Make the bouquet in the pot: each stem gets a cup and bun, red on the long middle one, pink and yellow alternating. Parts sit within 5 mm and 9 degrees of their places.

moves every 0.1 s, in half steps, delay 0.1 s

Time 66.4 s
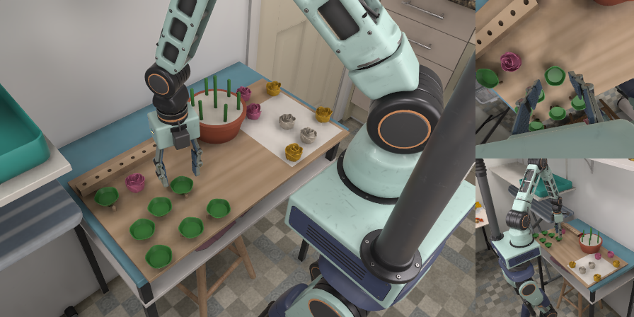C545 R471678415500600501590499545068e508531397

hold
hold
hold
R499506502
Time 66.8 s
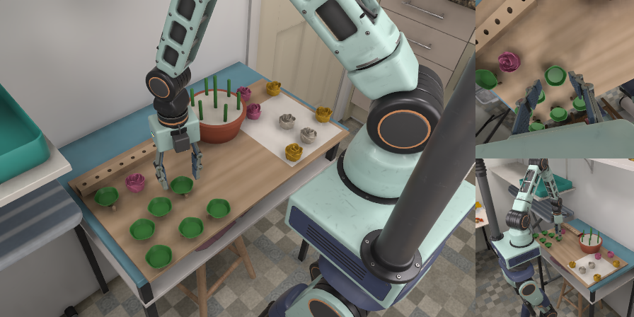C545 R471680415500600500590500543068e507533398

R499514502
R501524503
R501530503
R501528503
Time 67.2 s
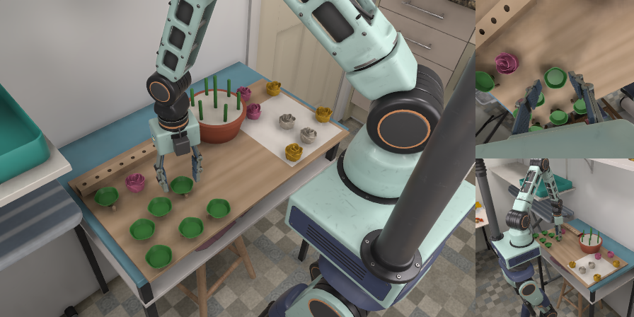C545 R471684415500600500590500543068e505535399

R500518500
R500508500
R500502500
hold
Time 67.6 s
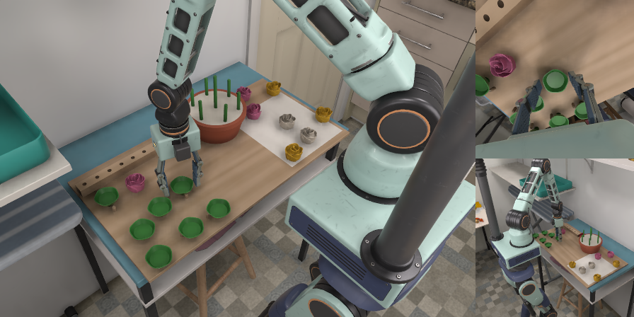C545 R470688415500600500590500543068e503538401

R500500500500500500477
hold
hold
hold
hold
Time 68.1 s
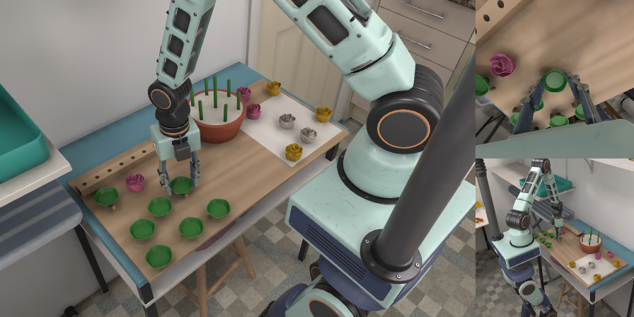C545 R471688415500600500590500543055e503538401

hold
R500494500
R500480500
R503464504e524474501
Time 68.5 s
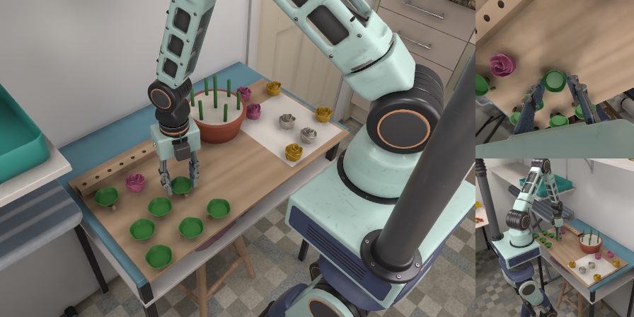C545 R470687415500600500590500543051e503537400

R505452512
R511440528500498500500
R520428545
R528424561500498500500
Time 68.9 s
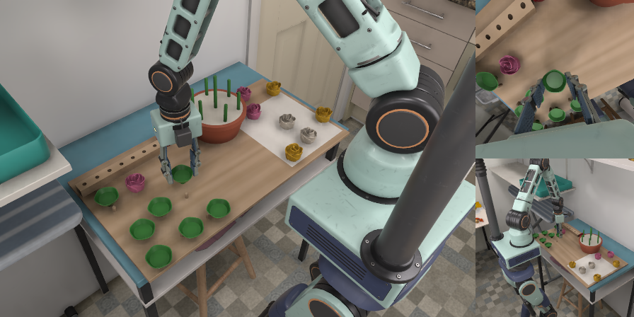C545 R472677418500600500590500543051e510530401

R533426569
R534430572499498497500
R535434575
R535438579500498500500
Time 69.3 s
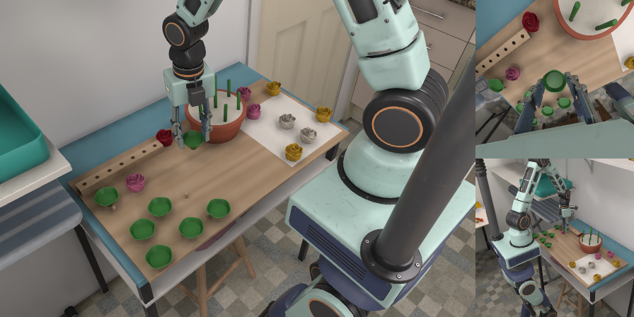C545 R479660433500600500589500545051e524521404

R537440580500498500500
R538444583501498498500
R538448585501498498500
R538460583500496500500
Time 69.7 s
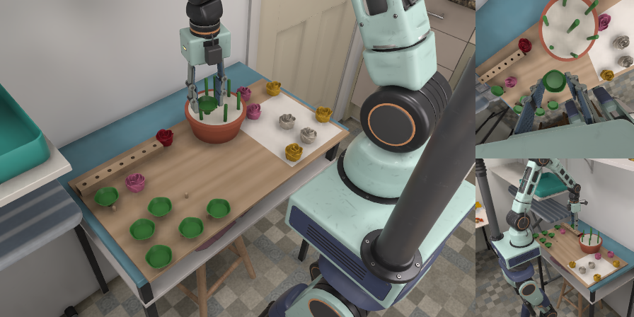C545 R486648448499600500589501546051e534518407

R537476580
R528498561
R516516535
R505518512503498499500
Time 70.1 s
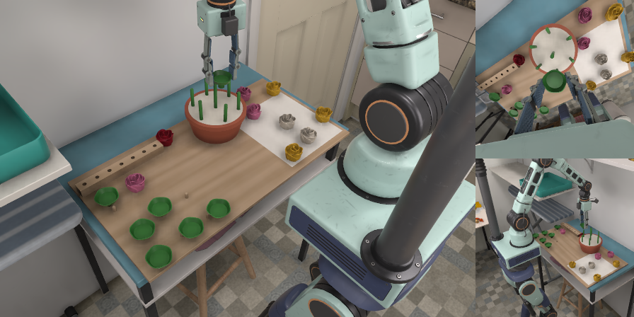C545 R494641467499600499588501548051e537518413

R501510503
hold
hold
hold
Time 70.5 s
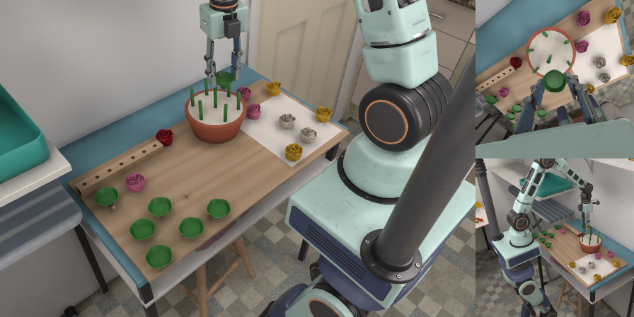C545 R495644469500600500587500549051e537519414

R503508490
R505520480
R507530477
R506536478
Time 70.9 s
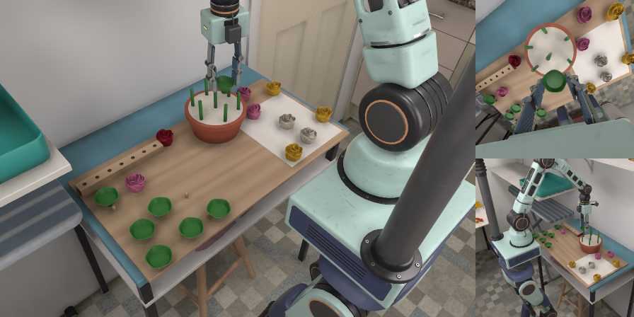C545 R496647466500600500587500548051e536519414

R504534487
R503528495
R501522498
R500520500
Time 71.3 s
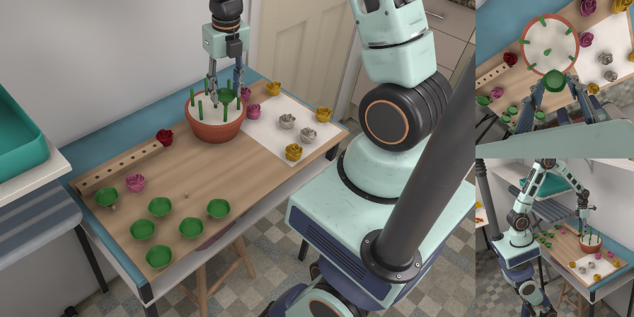C545 R497654463500600500587500548051e535521415

R500522500
R500528500
R500528500
R500526500
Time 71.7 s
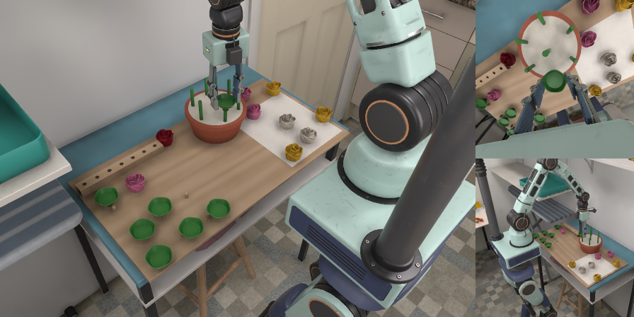C545 R497658463500600500587500548051e533523417

R501520498
R501520498
hold
hold
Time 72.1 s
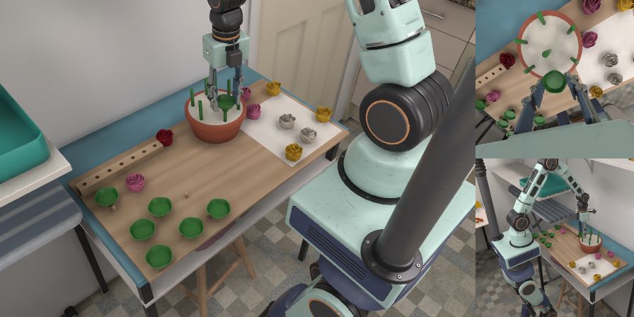C545 R496659464500600501587500549051e532524418

R501508498
R501504498498500499513
R501502498
hold
hold
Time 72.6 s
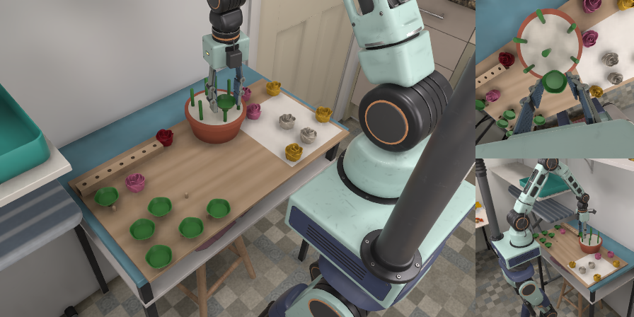C545 R497660463500600500587500549061e532524418

R499496502
R499486502
R499472497
R499454484500504500500
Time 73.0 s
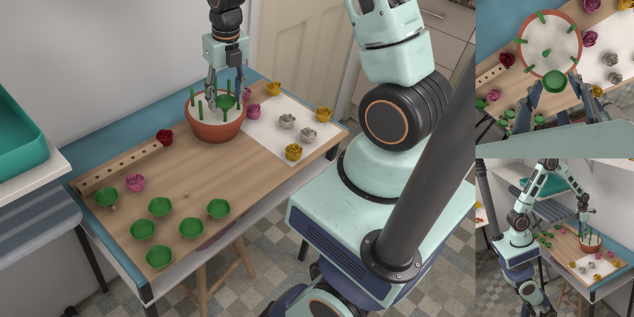C545 R496659463500600500587500549064e532523418

R499446466500506500504
R498462435500506500500
R496490407500506500500
R494514397500506500500
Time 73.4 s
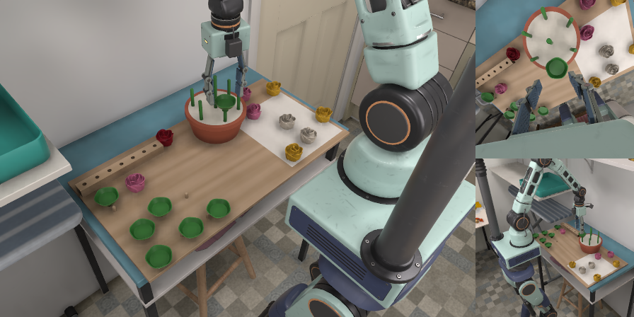C545 R496649455500600500589500546068e537517409

R495528395498506499500
R495538400498508499500
R496542403
R497546405500506500500
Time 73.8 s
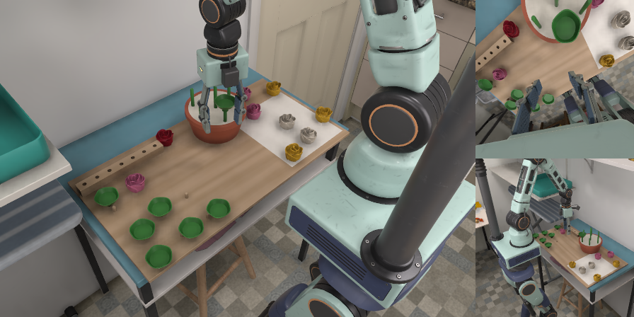C545 R495654433500600500591500541068e536514400

R495552404500506500500
R496556407497506501500
R496560411497506501500
R497562423499506502500
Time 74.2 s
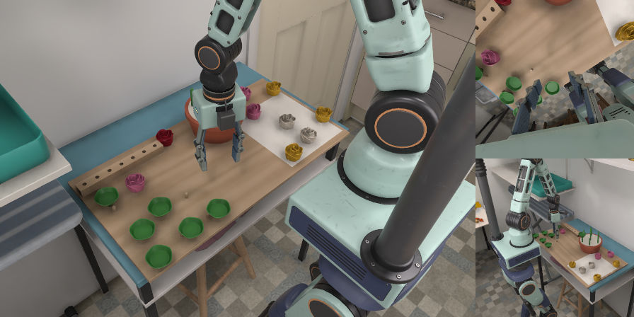C545 R494666413500600501593500537068e528517395

R498562437500506500500
R497548461
R499534479497502501500
R499514493499502502500
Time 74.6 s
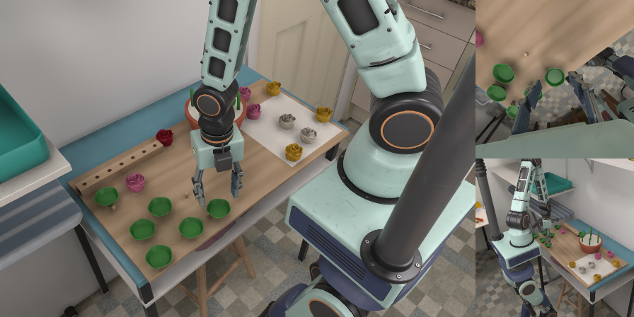C545 R494678399501600501594499533068e514524390

R501504498
R500500500
hold
hold
